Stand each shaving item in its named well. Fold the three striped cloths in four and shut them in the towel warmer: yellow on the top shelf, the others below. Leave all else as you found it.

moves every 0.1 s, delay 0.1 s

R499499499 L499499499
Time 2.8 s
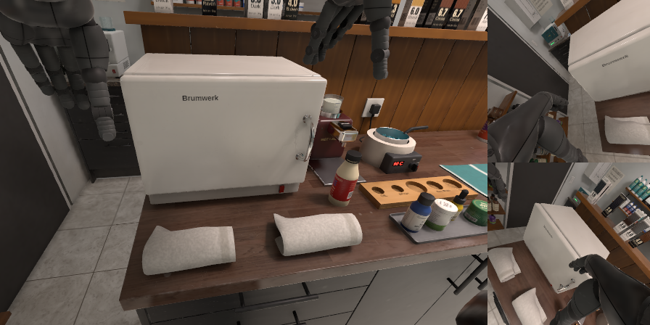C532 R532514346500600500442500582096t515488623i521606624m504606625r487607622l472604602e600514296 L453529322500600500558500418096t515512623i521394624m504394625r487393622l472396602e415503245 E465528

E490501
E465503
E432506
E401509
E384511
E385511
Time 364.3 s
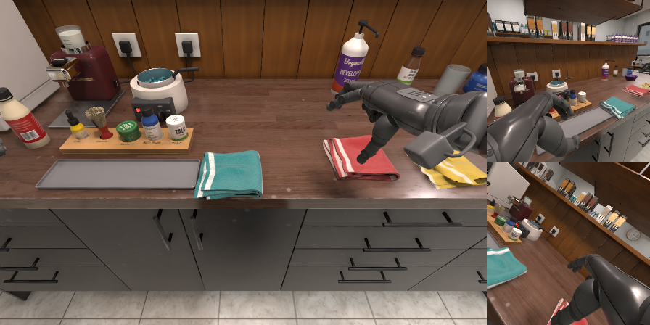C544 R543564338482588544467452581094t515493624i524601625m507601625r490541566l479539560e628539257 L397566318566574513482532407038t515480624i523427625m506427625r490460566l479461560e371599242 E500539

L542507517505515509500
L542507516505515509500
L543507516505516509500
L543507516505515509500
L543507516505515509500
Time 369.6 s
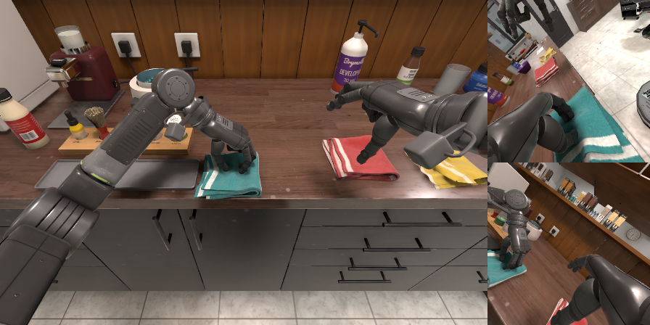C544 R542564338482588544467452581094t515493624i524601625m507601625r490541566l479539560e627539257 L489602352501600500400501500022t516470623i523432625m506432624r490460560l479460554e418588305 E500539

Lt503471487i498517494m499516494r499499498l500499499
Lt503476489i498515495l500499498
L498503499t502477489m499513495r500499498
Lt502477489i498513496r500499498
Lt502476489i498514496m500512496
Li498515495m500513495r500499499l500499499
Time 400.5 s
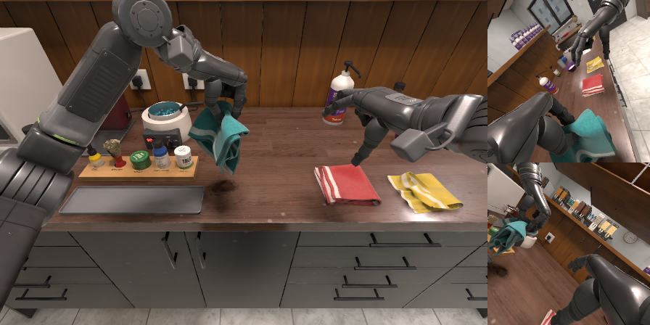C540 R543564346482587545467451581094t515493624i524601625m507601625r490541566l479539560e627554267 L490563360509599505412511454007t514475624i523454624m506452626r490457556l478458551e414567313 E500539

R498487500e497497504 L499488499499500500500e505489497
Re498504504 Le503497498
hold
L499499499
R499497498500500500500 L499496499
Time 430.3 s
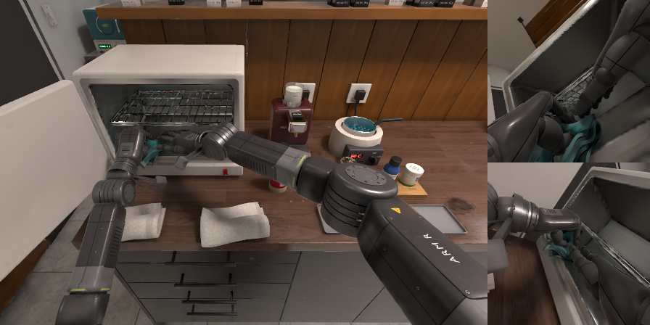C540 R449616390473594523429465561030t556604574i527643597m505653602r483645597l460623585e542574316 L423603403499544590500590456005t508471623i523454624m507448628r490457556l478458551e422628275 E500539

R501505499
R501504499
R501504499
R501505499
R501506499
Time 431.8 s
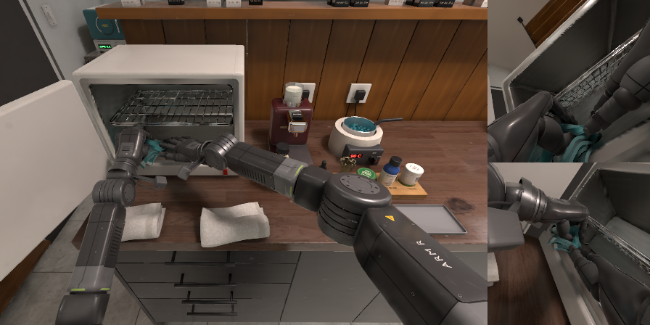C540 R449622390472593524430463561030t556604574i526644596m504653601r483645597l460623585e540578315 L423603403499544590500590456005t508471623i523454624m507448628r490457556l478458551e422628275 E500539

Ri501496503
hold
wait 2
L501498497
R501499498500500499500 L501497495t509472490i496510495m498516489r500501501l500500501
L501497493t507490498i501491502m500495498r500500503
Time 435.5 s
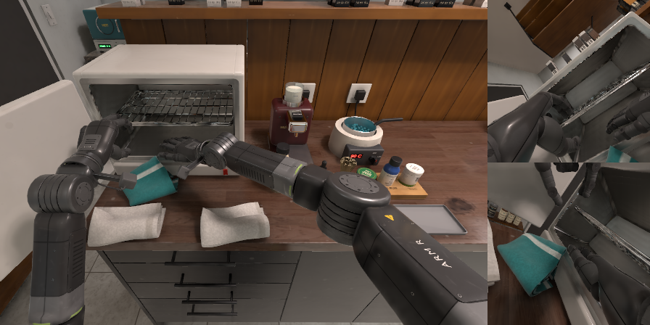C540 R449622390473594523429465561030t556604574i527643596m504653602r483645597l460623585e540578315 L420586377499561579501579439042t515482625i524425626m507424625r490459566l479461559e418630268 E500539

L500496490497500500500
L500496492497501500500
L500497493497501500500
L500497495498500500500
L500498496
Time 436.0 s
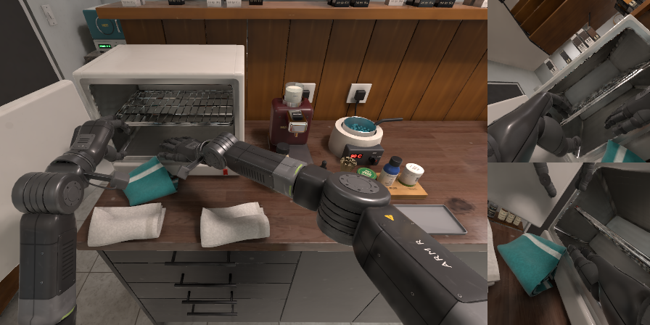C540 R449622390473594523429465561030t556604574i527643596m504653602r483645597l460623585e540578315 L420586373500565576500576435042t515482625i524425626m507424625r490459566l479461559e416629268 E500539

hold
hold
L501498499
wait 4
L502498499
hold
hold
hold
R505496496 L502500498498499500500t500499500i500501500m500501500
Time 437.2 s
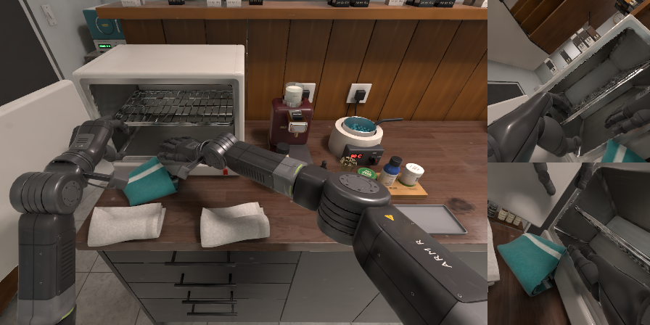C540 R449622390473594523429465561030t556604574i527643596m504653602r483645597l460623585e540578315 L420585373500566575501575434042t515482625i524425626m507424625r490459566l479461559e416629268 E500539

R509493493 L503501498497498500500t500490498i500505499m500505499r500500499l500500499
R514490490 L505503497496497500500t500498500i500503500m500503500r500501500l500501500
R516488488 L506504497496497499500t500492499i500505500m500505499r500500499
R519485486 L506506497495496499500t499503500i500499500m500500501r500500501l500500501
R521484484 L505507497494496500500i500499500m500499500
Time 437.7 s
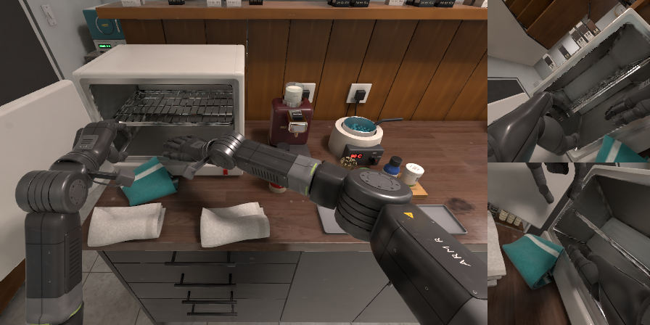C540 R454618386473593524429464561030t556604574i527643596m504653602r483645597l460623585e548577316 L421587372497570571504571430031t515475624i524429625m507429625r490460565l479461559e418629269 E500539

R522484484 L505507497494496500500
R522485484499501500500 L506507497494495500500
R522485484e528493498 L506507498494495499500
R522486484500501500500e527493497 L506506498494495499500e503498506
R523486485500502500500 L505506497494495499500e497497505
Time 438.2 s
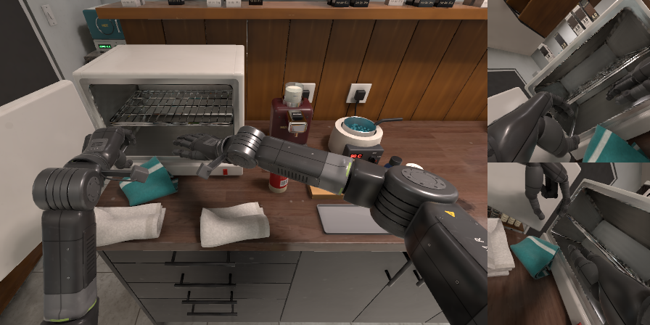C540 R465611378473593524430464562030t556604574i527643596m504653602r483645597l460623585e563575316 L423592371493577563511564424036t515479624i524428625m507427625r490460566l479461560e423630272 E500539

R522485484 L505507497493495500500e496497505
R522485484500501500500 L505507497493496500500e498497505
R522486484500501500500 L506507497494496499500e498496505
R523487485500502500500 L506508498494496499500e497497505
R523486485 L505508499494495499500e498496506
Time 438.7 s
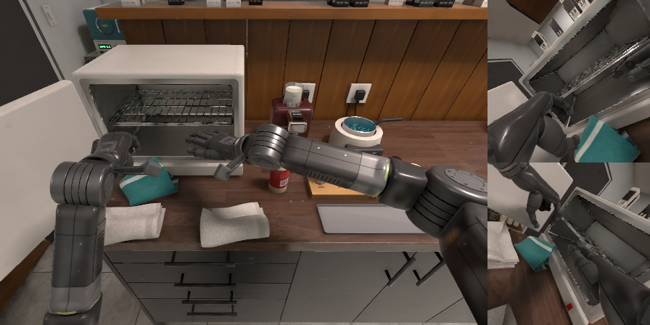C540 R476604371474593525432464564030t556604574i527643596m504653602r483645597l460623585e577573313 L425596369489584553518555418036t515479624i524428625m507427625r490460566l479461560e422628274 E500539

R523486485500501500500 L505510500493496499500
R522486485500501500500 L505510500494496498500
R523486486500502500500 L505511501494496498500e503498506
R524486488 L505510501494496498500e499496506
R525488491500501500500 L504511501493497498500e497495506
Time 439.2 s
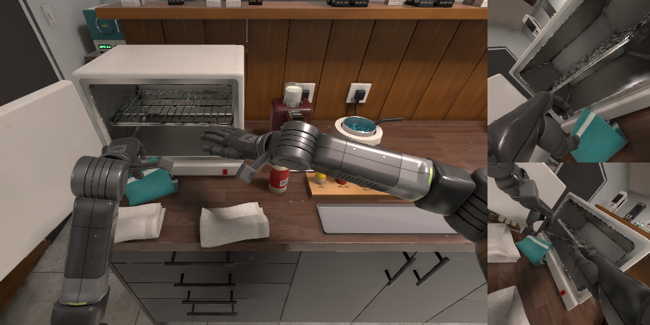C540 R488598364474593526434463566030t556604574i527643596m504653602r483645597l460623585e589570309 L428602370488589543525545414036t515479624i524428625m507427625r490460566l479461560e423627277 E500539

R527489493500501500500 L503511501493497498500e498496506
R527490494500501500500 L504511501494496498500e501497506
R528489495500502500500 L504511501494496498500
R527489496 L505511501494497498500
R528490496499501500500 L504512501493497498500e500496506
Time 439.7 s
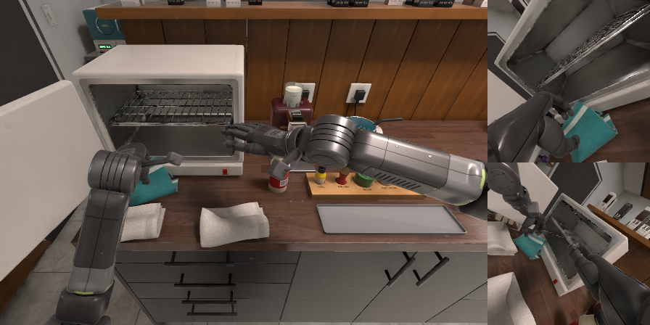C540 R501593361475593527436463567030t556604574i527643596m504653602r483645597l460623585e600567302 L430609370489594532532533411036t515479624i524428625m507427625r490460566l479461560e423625279 E500539

R527490496500501500500 L504511502494496498500e496495507
R527489496500501500500 L502511502494496498500e496495507
R523491496500501500500 L503510501494497498500e501497505
R519492496 L502508500495497498500
R513494497500501500500 L502506500497498498500
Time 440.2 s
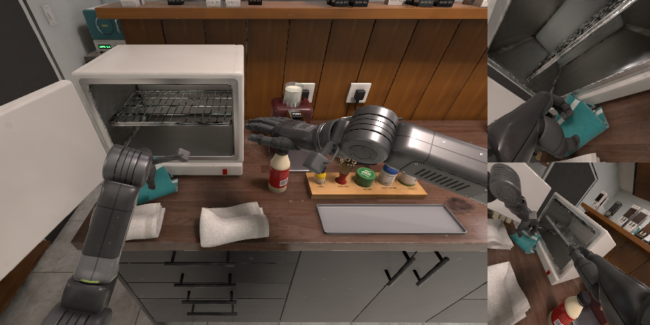C540 R514588360475593528437463568030t556604574i527643596m504653602r483645597l460623585e610564294 L431615371491597520539522411036t515479624i524428625m507427625r490460566l479461560e422623282 E500539

R509496498 L501504500498499499500
R504497499
R501498499
hold
hold
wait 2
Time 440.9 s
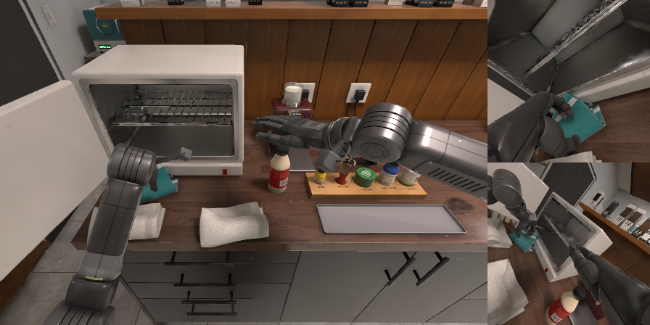C540 R518587359475593528438463569030t556604574i527643596m504653602r483645597l460623585e613563291 L432617371491598518540520411036t515479624i524428625m507427625r490460566l479461560e424623283 E500539

R499499499 L498499499
R498499499
hold
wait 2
L500502499
L499505500
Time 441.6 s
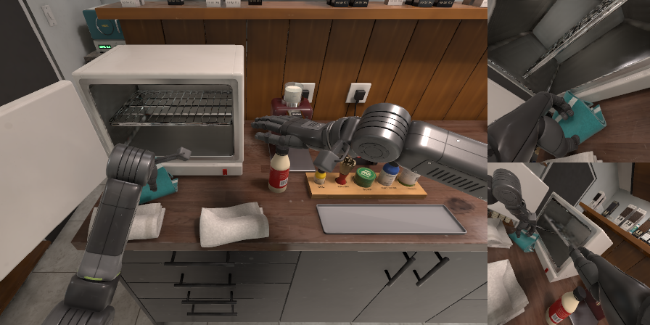C540 R517587359475593528438463569030t556604574i527643596m504653602r483645597l460623585e612563291 L431617371491598518540520411036t515479624i524428625m507427625r490460566l479461560e423623283 E500539

L499508500
L499510500
L499512500
L499512501
L499513501
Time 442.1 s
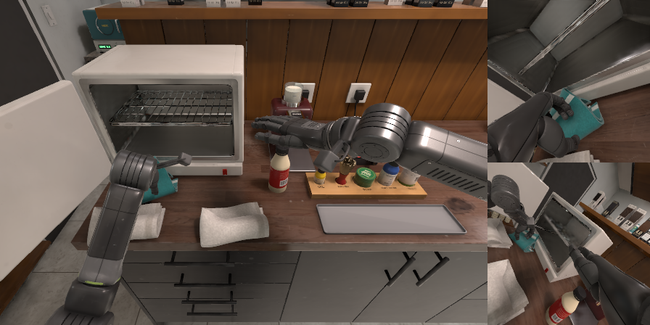C540 R517587359475593528438463569030t556604574i527643596m504653602r483645597l460623585e612563291 L431621372491598518540520411036t515479624i524428625m507427625r490460566l479461560e423625281 E500539

L499512501
L500510500
L500508500
L499506500
L499504500
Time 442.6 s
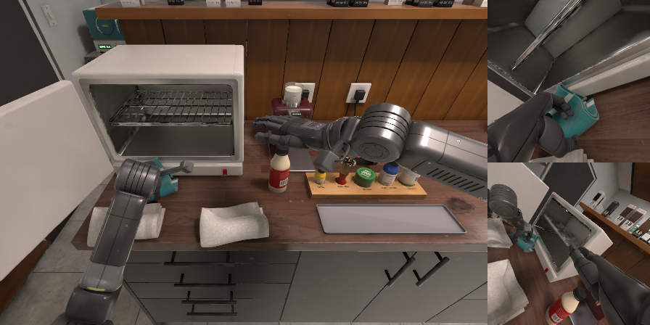C540 R517587360475593528438463569030t556604574i527643596m504653602r483645597l460623585e612563291 L431627372491598518540520411036t515479624i524428625m507427625r490460566l479461560e423626278 E500539

L499502499
hold
L499500499500499499500
Lm500501500
hold
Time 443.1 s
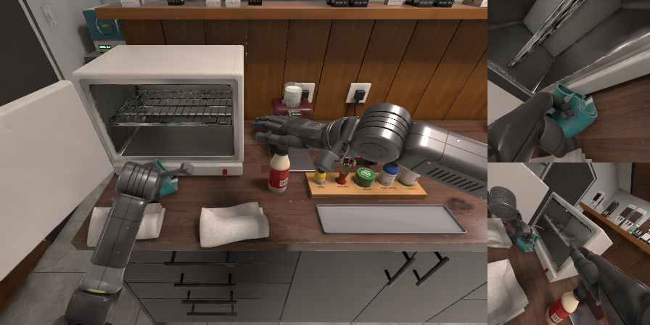C540 R517587360475593528438463569030t556604574i527643596m504653602r483645597l460623585e612563291 L431629373492598518541520411036t515479624i524428625m507427625r490460566l479461560e423627278 E500539

L500499499
hold
L499501499i500499500
Lm499500500
L499501499m499500501
hold
L499501500
Lm500501500
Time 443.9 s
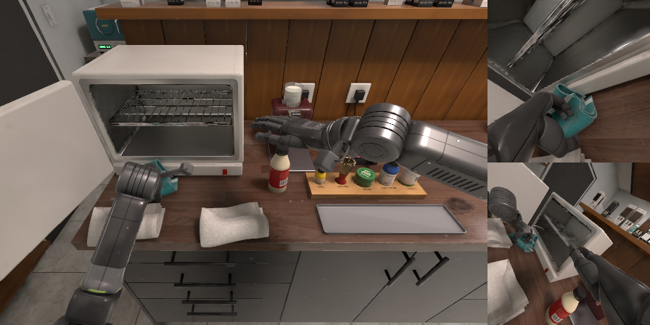C540 R517587360475593528438463569030t556604574i527643596m504653602r483645597l460623585e612563291 L431629373492598518541520411036t515479624i524428625m506427626r490460566l479461560e424627278 E500539

L499501499
L499501499
L499502499500500500500
Li500499501
hold
hold
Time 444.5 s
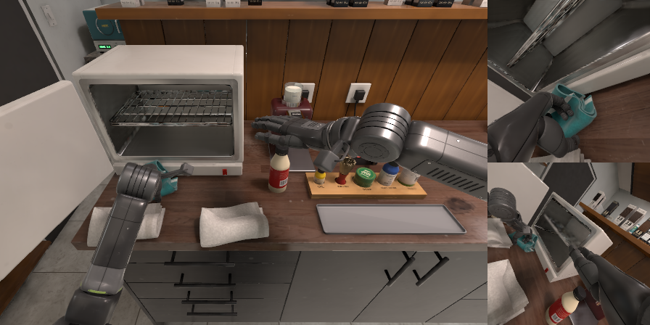C540 R517587360475593528438463569030t556604574i527643596m504653602r483645597l460623585e612563292 L431629373492598518541520411036t515479624i523428626m506428626r490460566l479461560e423627278 E500539

hold
Lt500496501i500506500m500506500
Li500507500
Lt500496500i500507499m500506499
L500501499t500494499i500508499m500506499
Lt500495500m500506500
L500502499t500496500i500506500
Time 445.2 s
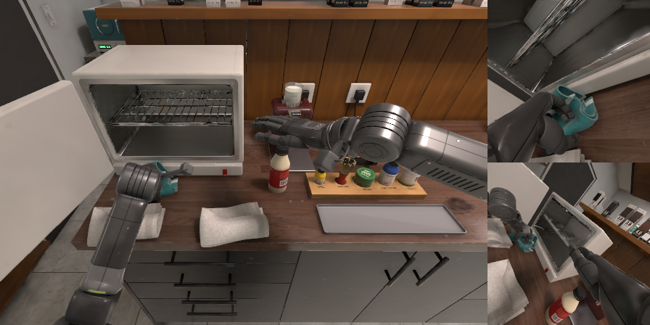C540 R517587360475593528438463569030t556604574i527643596m504653602r483645597l460623585e612563291 L431629373492598518541520411024t515474624i524435626m506434625r490460566l479461560e423627277 E500539

Lt500496500i500506500m500505500
Lt500495500i500506500m500506500
Li500507499m500506499
L500503499t500495500i500508499m500506499
Lt500494499i499508499m500506499
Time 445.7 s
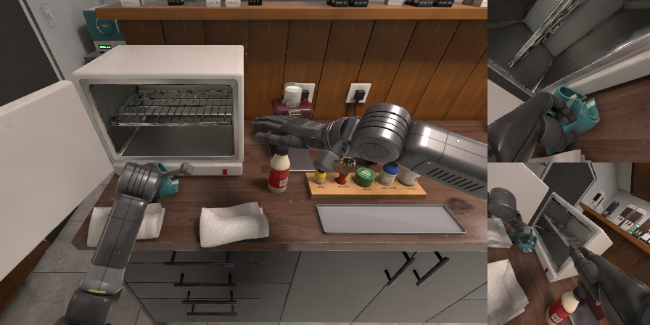C540 R517587360475593528438463569030t556604574i527643596m504653602r483645597l460623585e612563291 L431629373492598519541520411012t515468625i524441626m506441626r490460566l479461560e424627278 E500539

Lt500493499i499502499
Lt500498499m500506499
Lm500506499
L500502498m500506499
Lt500497499m500502499
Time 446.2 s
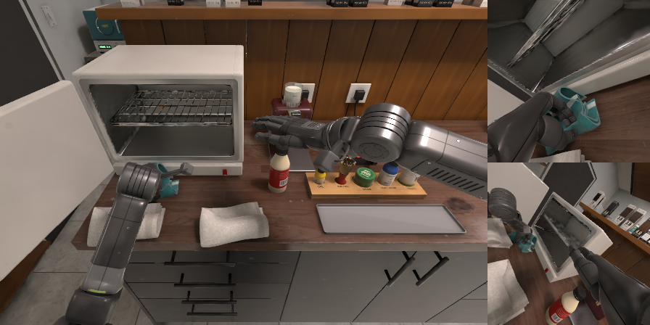C539 R517587360475593528438463569030t556604574i527643596m504653602r483645597l460623585e612563292 L431629373492598519541520411009t515468625i524443626m507445626r490460566l479461560e423627278 E500539

L500503499t501485496i499507498m499506497r500500498l500500499
L500503499t502474491i497512495m498511493r500500497l501500497
Lt504468486i496516493m498515491r500500497
Lt504469486m499515491r500500497l501499497
Lr500500497
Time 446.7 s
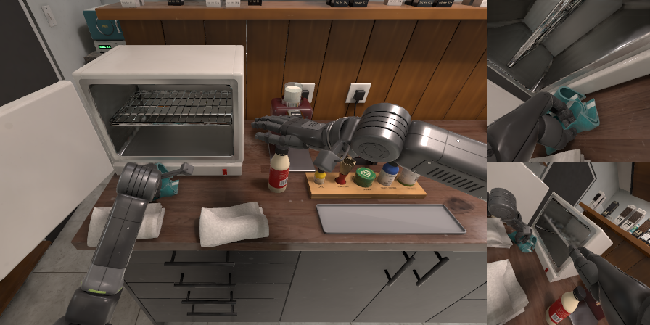C539 R517587360475593528438463569030t556604574i527643596m504653602r483645597l460623585e612563292 L431629373492598518541520411003t515464624i522445625m508447625r490460563l479461557e423627278 E500539

Lm497515492r500500497l500500498
Li498515494r500500497l500500498
Ll500500498
Lt505470486r500499497l500499498
Li499516493l500499498
R499499499 Lt505469486l500499498
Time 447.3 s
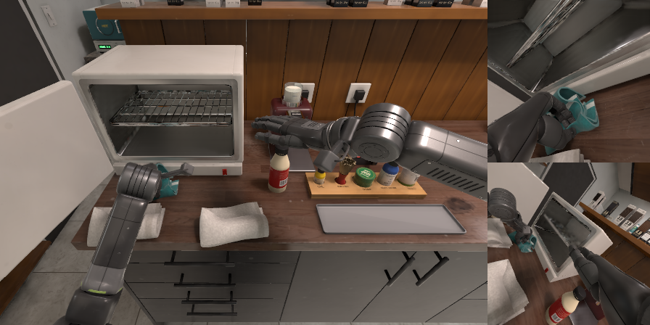C539 R517587360475593528438463569030t556604574i527643596m504653602r483645597l460623585e612563292 L431629373492598518541520411003t513464624i521445625m504447625r490460559l479460553e423627278 E500539

Lr500499498
Lm500516492l500499499
L500503500r499499499
Lr499498499
hold
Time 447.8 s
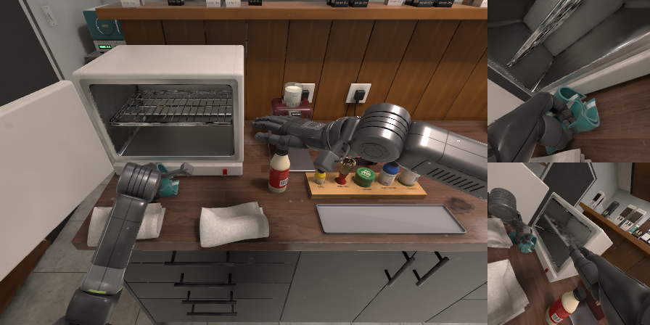C539 R517587360475593528438463569030t556604574i527643596m504653602r483645597l460623585e612563292 L431629373492598518541520411003t515465624i524446625m507448626r490458556l478458551e424627278 E500539

Lt504468485m497516491
hold
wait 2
L500499499
L500494500
L501489500500501500500
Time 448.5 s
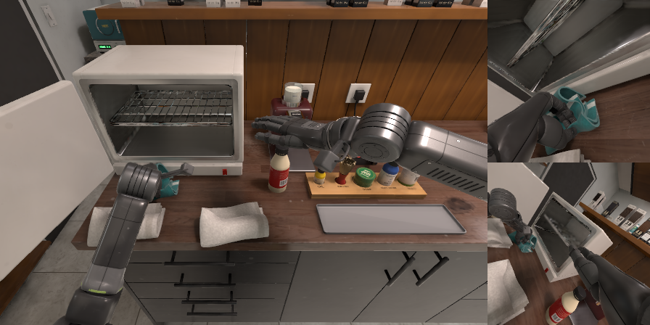C539 R517587360475593528438463569030t556604574i527643596m504653602r483645597l460623585e612563292 L431629373492598518541520411003t515465624i524446625m506448626r490457556l478458551e424627278 E500539

L501484501
L502480500
L502477500
L503476500500501500500
L503477500e495489514
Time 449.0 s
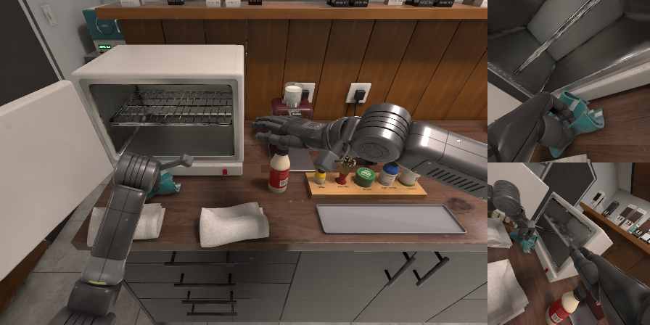C540 R517587359475593528438463569030t556604574i527643596m504653602r483645597l460623585e612563291 L432622373492598518540520411003t515465624i524446625m506448626r490457556l478458551e424624282 E500539

L503478500500501500500e493488513
L503478500500502500500e495489513
L504477499e495488513
L505478499500503500500e496488512
L505477499500503500500e499489512
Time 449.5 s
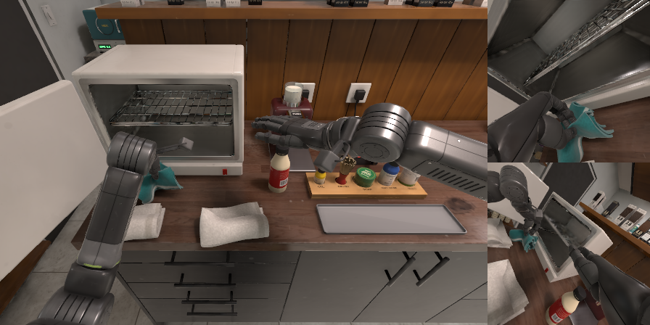C540 R517587359475593528438463569030t556604574i527643596m504653602r483645597l460623585e612563291 L434611374492598518538520410003t515465624i524446625m506448626r490457556l478458551e422619288 E500539

L505478499e502490512
L505478499500502500500
L505478499500503500500
L504481498
L503483499500502499500
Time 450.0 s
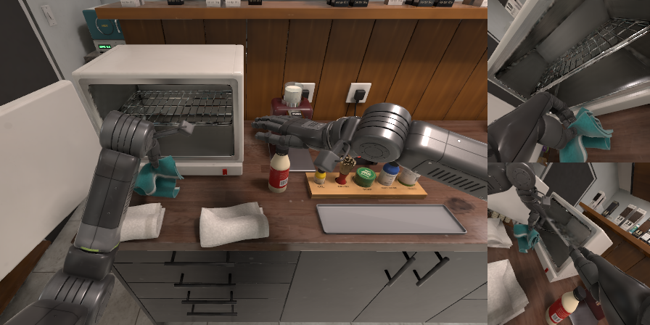C540 R517587359475593528438463569030t556604574i527643596m504653602r483645597l460623585e612563291 L437600374493598518534520408003t515465624i524446625m506448626r490457556l478458551e422613294 E500539

L502488499
L501492499500501500500
L501496499
hold
hold
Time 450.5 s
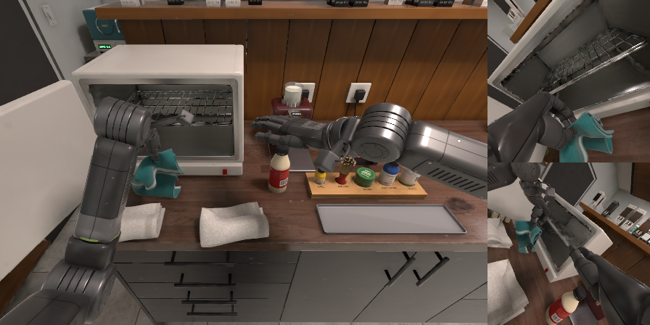C540 R517587359475593528438463569030t556604574i527643596m504653602r483645597l460623585e612563291 L438595374494598518532519407003t515465624i524446625m506448626r490457556l478458551e423611297 E500539

hold
hold
hold
hold
hold
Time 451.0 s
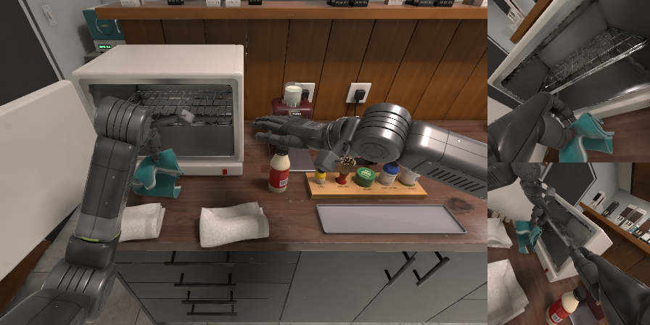C540 R517587359475593528438463569030t556604574i527643596m504653602r483645597l460623585e612563291 L438595374494598518532519407003t515465624i524446625m506448626r490457556l478458551e423610297 E500539

L500494499501501500500
L501489499502502500500
L501483498502503500500
L502480498502503501500
L503476499503503501500
L504473499503504501500
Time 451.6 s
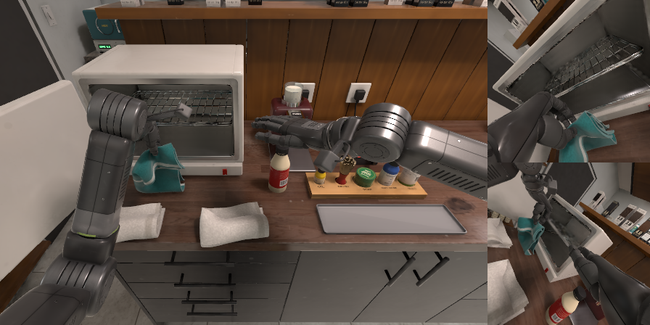C540 R517587359475593528438463569030t556604574i527643596m504653602r483645597l460623585e612563291 L439589374494598521529522407002t515465624i524446625m506448626r490457556l478458551e423608299 E500539

L503472499503505500500
L503473499503505500500
L503473499504504501500t503468486
L503473498504504501500
L504473496504505501500
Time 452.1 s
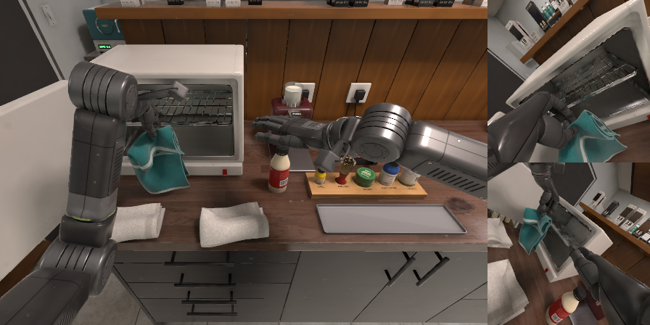C540 R517587359475593528438463569030t556604574i527643596m504653602r483645597l460623585e612563291 L441576374494596527521527406002t516464624i524446625m506448626r490457556l478458551e424601304 E500539

L505473494504505500500i496516493
L505474492504504500500e493486506
L505474490505504500500i497517493e487484505
L505475489505505501500e490485505
L506476489504505501500e498487506
